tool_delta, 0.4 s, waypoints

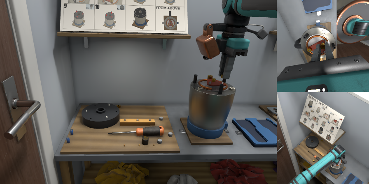R 292 205 629, -1 100 0, 13 0 -99, 16. Base. Camera 451, 1 41 91, 100 -3 0

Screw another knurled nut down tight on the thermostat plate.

R501500508500501499492
